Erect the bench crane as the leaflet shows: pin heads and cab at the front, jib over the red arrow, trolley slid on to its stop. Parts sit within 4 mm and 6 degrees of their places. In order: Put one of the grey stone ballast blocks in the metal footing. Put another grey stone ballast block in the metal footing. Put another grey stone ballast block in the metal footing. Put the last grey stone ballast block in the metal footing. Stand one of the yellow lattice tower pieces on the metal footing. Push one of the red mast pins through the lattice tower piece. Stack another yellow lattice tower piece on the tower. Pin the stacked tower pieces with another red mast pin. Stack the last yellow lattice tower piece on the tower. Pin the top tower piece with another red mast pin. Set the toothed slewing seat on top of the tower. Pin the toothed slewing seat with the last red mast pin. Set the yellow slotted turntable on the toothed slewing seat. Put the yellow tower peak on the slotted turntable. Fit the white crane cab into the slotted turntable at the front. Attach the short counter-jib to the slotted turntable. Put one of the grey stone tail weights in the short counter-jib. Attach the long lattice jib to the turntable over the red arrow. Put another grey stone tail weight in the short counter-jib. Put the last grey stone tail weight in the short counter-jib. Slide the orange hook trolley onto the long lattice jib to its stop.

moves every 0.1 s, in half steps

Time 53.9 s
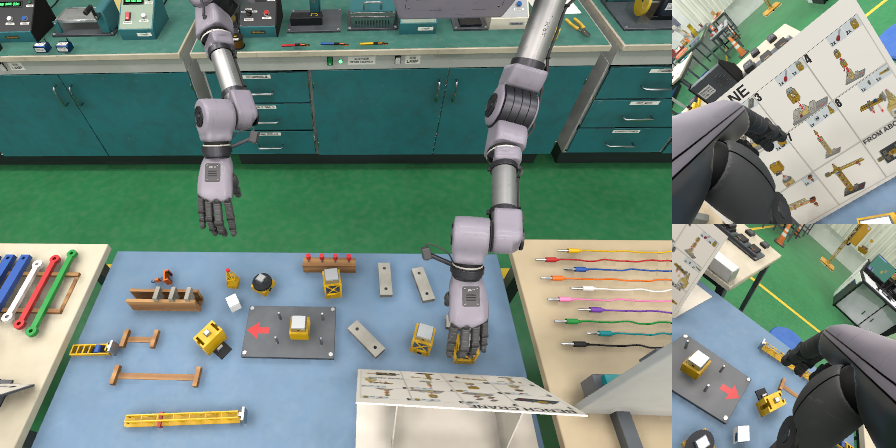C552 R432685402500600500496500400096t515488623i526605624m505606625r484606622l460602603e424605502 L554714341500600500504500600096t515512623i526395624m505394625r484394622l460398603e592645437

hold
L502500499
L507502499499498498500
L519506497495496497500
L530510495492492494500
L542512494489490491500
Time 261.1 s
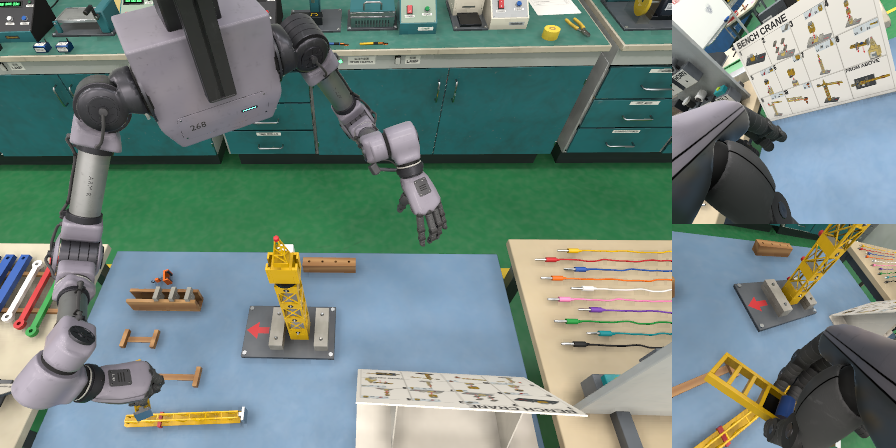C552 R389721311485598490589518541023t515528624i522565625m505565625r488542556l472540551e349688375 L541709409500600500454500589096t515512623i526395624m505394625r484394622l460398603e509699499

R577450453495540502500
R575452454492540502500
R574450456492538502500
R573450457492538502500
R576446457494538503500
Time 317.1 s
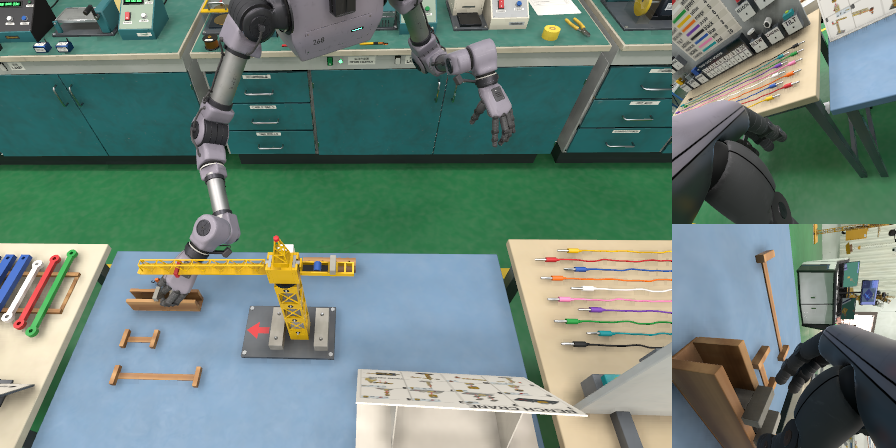C552 R376750387427568503495500400049t515515624i523579625m505579625r489541566l473537559e400694487 L606709497500600500453500589096t515512623i526395624m505394625r484394622l460398603e574699588

R502526501t500509500i499492500m500492500
R500514500t500511500i499490500m500490500
Rt500502500i500499500m500499500
Rt501506499i500498499m500499499r500500499l500500499
Rt502512497i500496499m500497498r500500497l500500497
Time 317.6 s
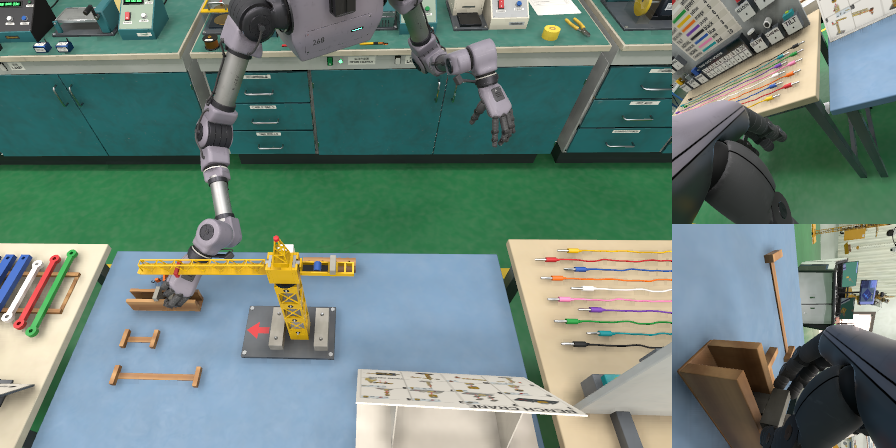C552 R376754387427568503495499400036t515521624i523572625m505572625r489541566l473537559e403695486 L606709497500600500454500589096t515512623i526395624m505394625r484394622l460398603e574698588

Rt502513497i500495499m500494498
Rt501514497i499493499m500493498r500500497l500500497
Rr500500497l500500498
Rl500500498
Rr500500497l500500498
Rl500501498
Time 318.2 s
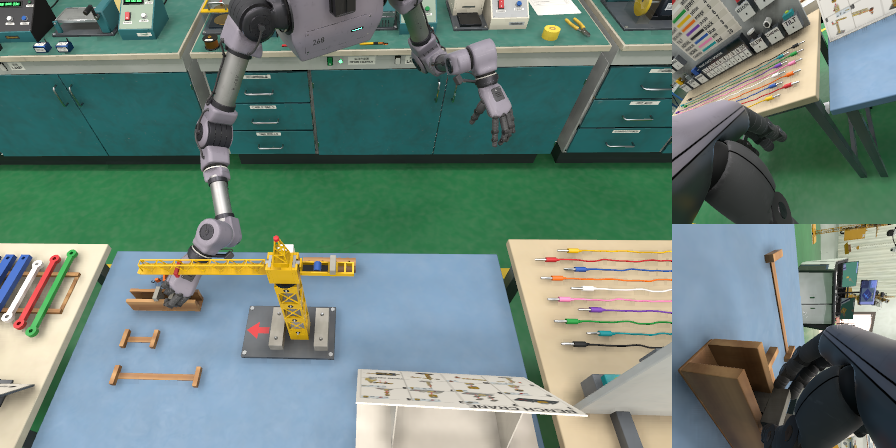C552 R376754387427568503496499400033t515523624i523571625m505571625r489541559l473538554e403695486 L606709497500600500454500589096t515512623i526395624m505394625r484394622l460398603e574698588

R500490500r500501497l500501498
R500470500
R505446498
R516430500r500501498l500501499
R538422502499502502500
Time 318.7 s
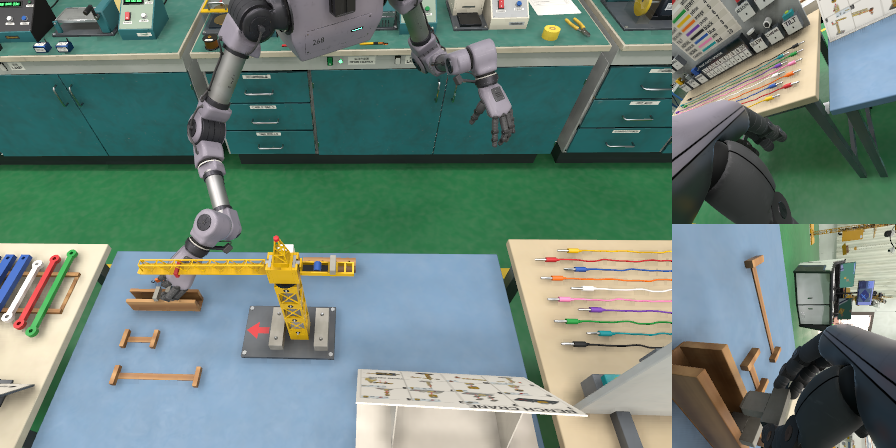C552 R378742387427568503496499400033t515523624i523571625m505571625r488542556l473539552e398692488 L606709497500600500454500589096t515512623i526395624m505394625r484394622l460398603e574698588

R562416504498502504500
R581418505498502504500r500501500l500501499
R590422506498502504500
R593426509
R595428510497502501500
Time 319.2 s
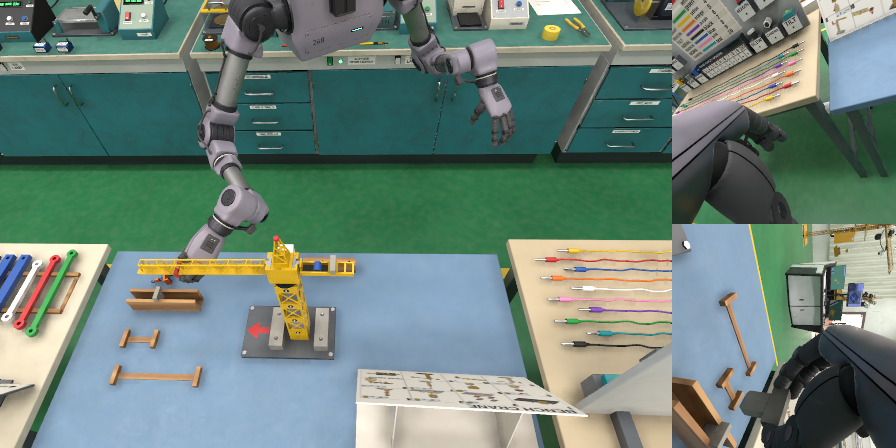C552 R399722389425566502495497400033t515523624i523571625m505571625r488543556l472540551e404696487 L606709497500600500453500589096t515512623i526395624m505394625r484394622l460398603e574699588

R595428510
R595426510497502501500
R590426510
R590424510497500501500
R589422508
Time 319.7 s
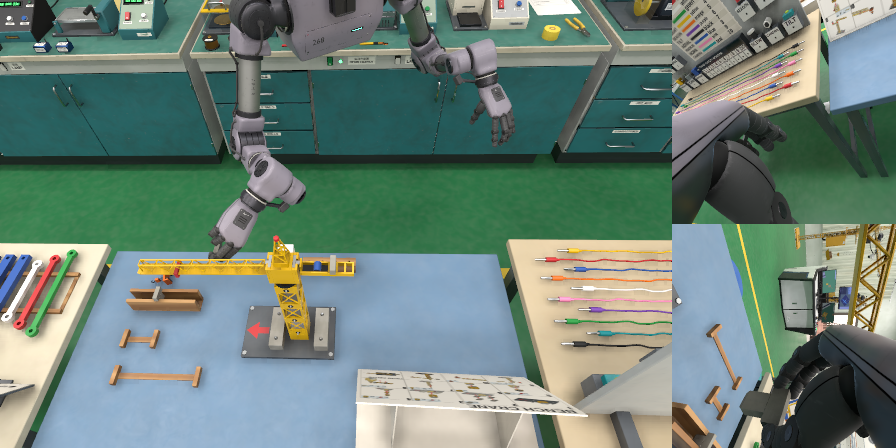C552 R423703391425566500494494400033t515523624i523571625m505571625r488543556l472540551e427703483 L606709497500600500453500589096t515512623i526395624m505394625r484394622l460398603e574699588

R590422506498500499500
R591422504
R591426504
R592428502
R595428497500500500500
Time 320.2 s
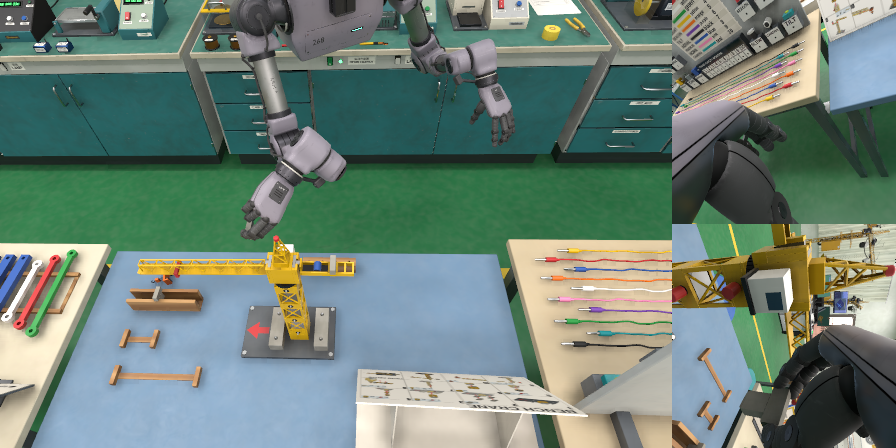C552 R446683392426567500494493400033t515523624i523571625m505571625r488543556l472540551e458700476 L607709497500600500453500589096t515512623i526395624m505394625r484394622l460398603e574699588

R594434490
R598438483
R598448474503500499500
R601454461
R597460448503498499500
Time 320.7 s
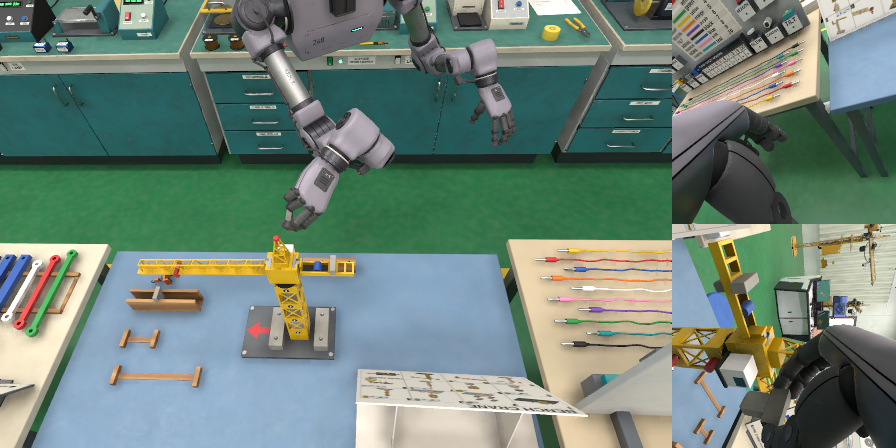C552 R472669385426567501494495400033t515523624i523571625m505571625r488543556l472540551e483686468 L607709497500600500453500589096t515512623i526395624m505394625r484394622l460398603e574699588

R591466438503498499500
R589472428504498500500
R584478421505498498500
R573498424
R561524433504498497500
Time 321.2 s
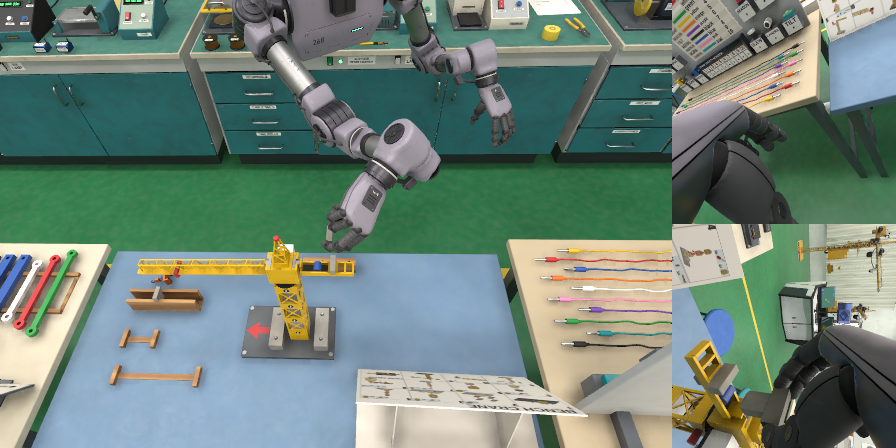C552 R493664366425567503495499400033t515523624i523571625m505571625r488543556l472540551e493664454 L606709497500600500453500589096t515512623i526395624m505394625r484394622l460398603e574699588

R541544454503498499500
R519546474
R503536490
hold
hold
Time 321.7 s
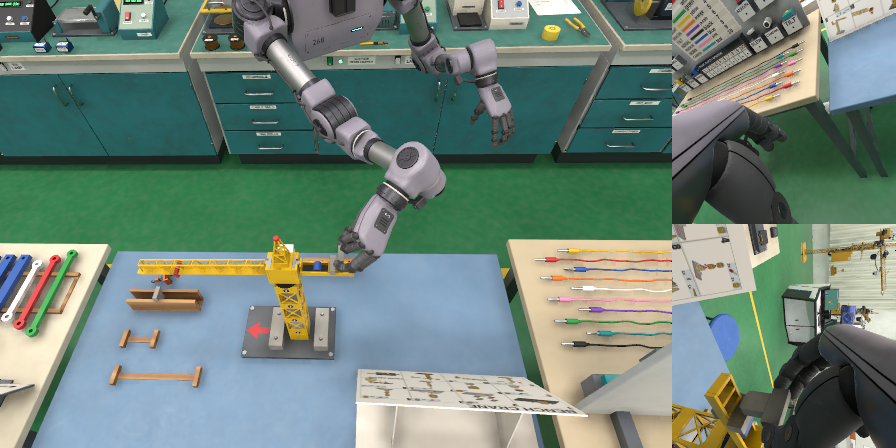C552 R497672362426567503496500400033t515523624i523571625m505571625r488543556l472540551e494658451 L606709497500600500454500589096t515512623i526395624m505394625r484394622l460398603e574698588

R500502500
R500502500
hold
hold
R501502503501500498500
R500506504
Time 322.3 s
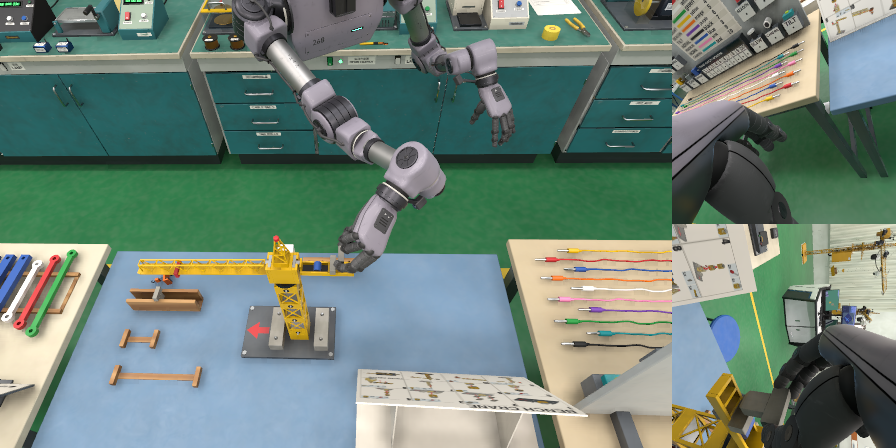C552 R497672362426567503496500400033t515523624i523571625m505571625r488543556l472540551e494658451 L606709497500600500454500589096t515512623i526395624m505394625r484394622l460398603e574698588

R502508505499500497500
R500506504499500497500
R501502503
R499502502
R500506500
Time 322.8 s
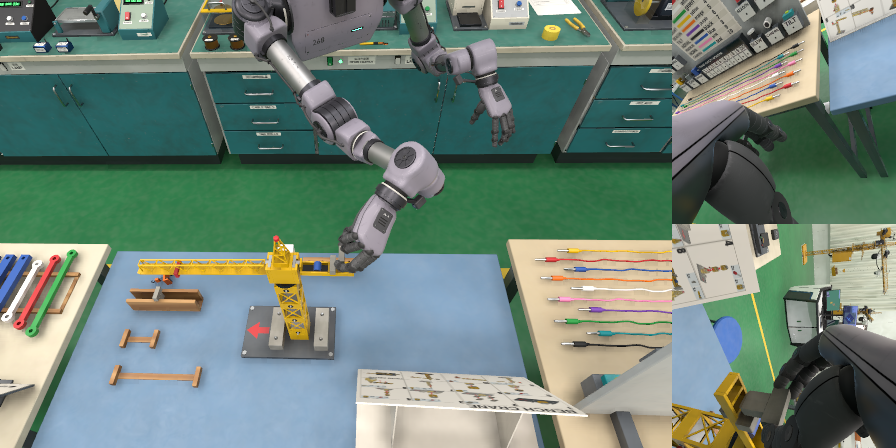C552 R497674363427568503496500400033t515523624i523571625m505571625r488543556l472540551e493660452 L606709497500600500454500589096t515512623i526395624m505394625r484394622l460398603e574698588

R500510500
R500512500
R500512500
R500512500
R500512500
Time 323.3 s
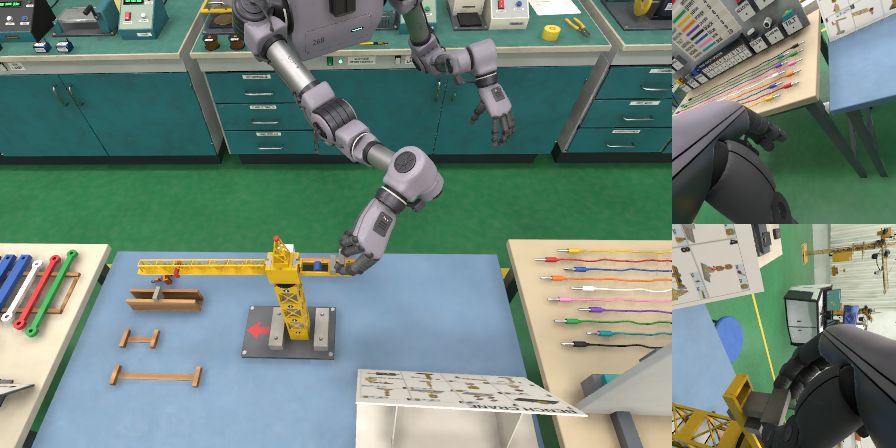C552 R497676363427568503496500400033t515523624i523571625m505571625r488543556l472540551e493661452 L606709497500600500454500589096t515512623i526395624m505394625r484394622l460398603e574698588

R500512500
R500512500
R500510500
R500510500t503513497i499492498m500494499
R500510500
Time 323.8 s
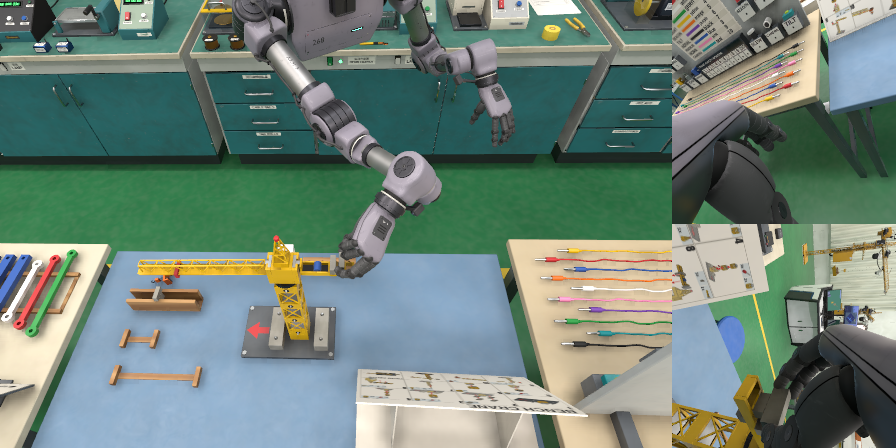C552 R497679363427568503496500400033t515523624i523571625m505571625r488543556l472540551e493662453 L606709497500600500454500589096t515512623i526395624m505394625r484394622l460398603e574698588

R502510501
R502510501
R502512501
R500512500
R500510500
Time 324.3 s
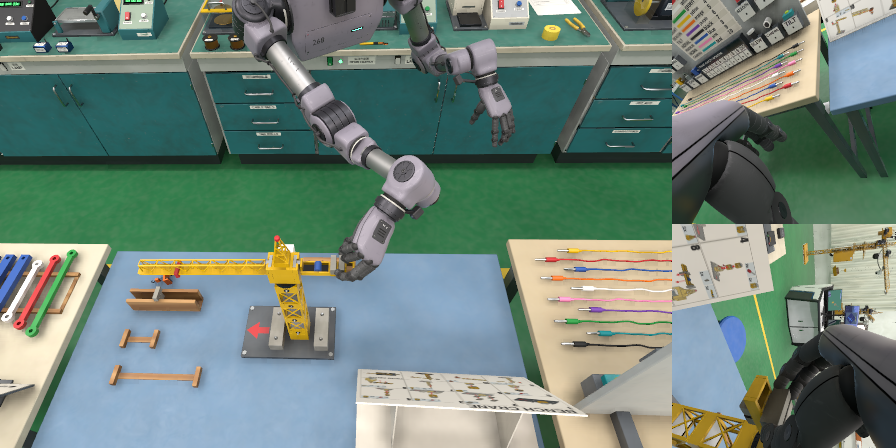C552 R497682363427568503496500400033t515523624i523571625m505571625r488543556l472540551e492663453 L606709497500600500454500589096t515512623i526395624m505394625r484394622l460398603e574698588

R500506500
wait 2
Rt501514497i500493499m500495499
Rt501510498i500495499m500496499
Rt500503500i500498500m500499500
R500500500t501500500i500500499m500501500
Rt501499500i500501500
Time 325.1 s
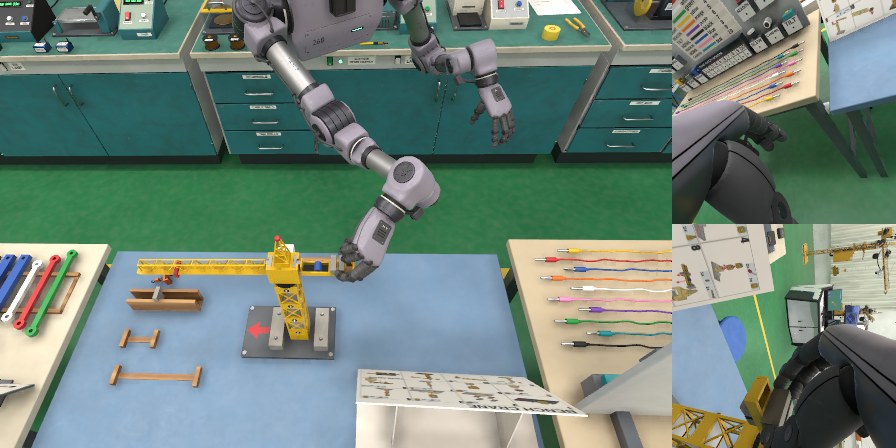C552 R497682363427568503496500400035t515521624i523571625m505572625r488543556l472540551e492663453 L606709497500600500453500589096t515512623i526395624m505394625r484394622l460398603e574698588

Ri500501500m500501500
Rt500499500i500501500m500501500
R500496500t500497500i500503500m500503500
R499480502t500493500i501506500m500506500r500499503l500499502
R494460506498500499500t500495500r500498506l500499504
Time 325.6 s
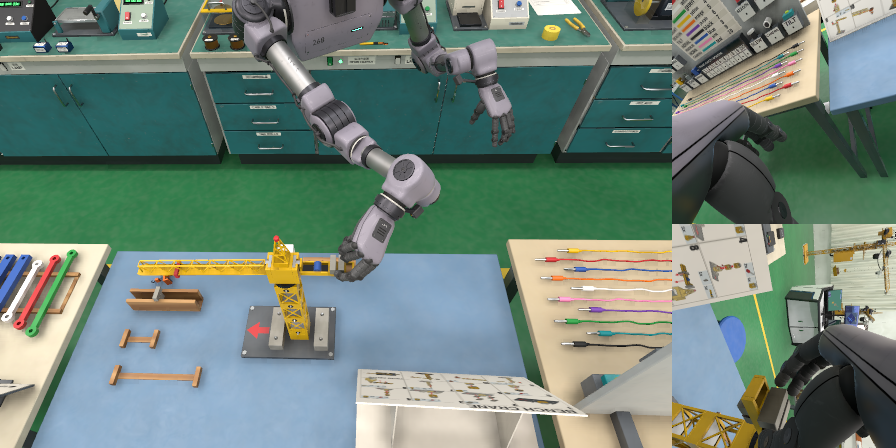C552 R497680363427568503496500400046t515516624i523577625m505577625r488542557l472539552e493663453 L606709497500600500453500589096t515512623i526395624m505394625r484394622l460398603e574698588

R482442520496500500500r500497507l500499504
R466438538496500500500t500499500r500498506l500499505
R446458562496500500500i500501500r500499504l500499504
R430482578496500500500l500499504
R420504584496502503500
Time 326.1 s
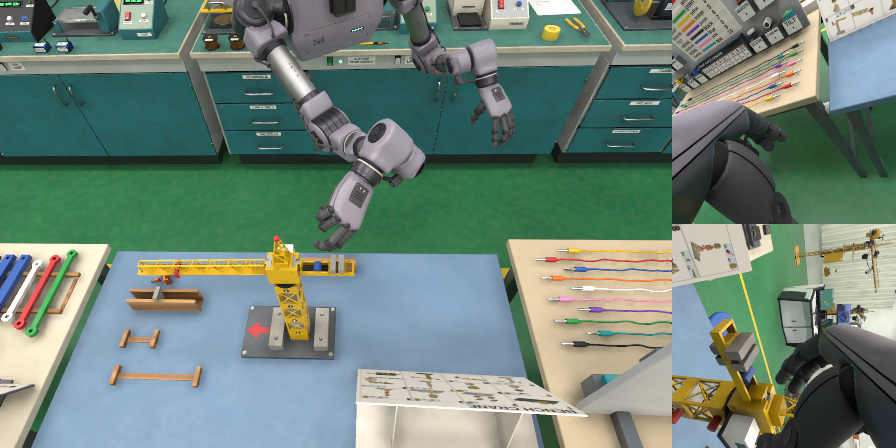C552 R485670377428569499497495400049t515515624i523579625m505579625r489540565l473538559e490674461 L606709497500600500454500589096t515512623i526395624m505394625r484394622l460398603e574698588

R411512579r500500501
R405520567499504502500
R397524556497504501500
R393532542
R393540529498502504500
